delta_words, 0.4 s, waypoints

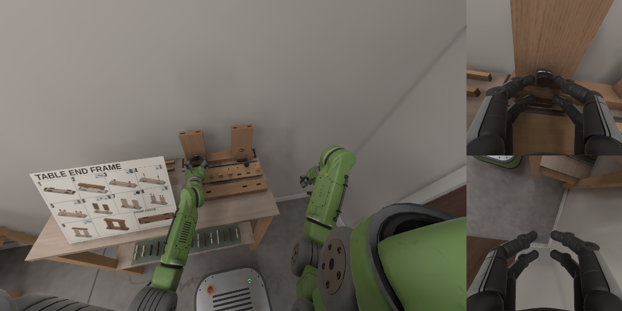R 349 631 357, 7 99 16, -42 -11 90, 20, tips 19 -18 147, 18 18 146, -18 18 147, -18 -18 147. L -183 619 497, -13 32 94, 97 -16 18, 29, tips 18 22 147, 18 -23 147, -18 -22 147, -18 22 146. Base. Camera 1544, 0 75 66, 100 0 0

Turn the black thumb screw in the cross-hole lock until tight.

R right 0 close 1i500500500m500500500r500500500 L right 7 up 2 away 2 tipaway 8 ccw 1 tipright 25i500500500m500500499r500500500 B500500500
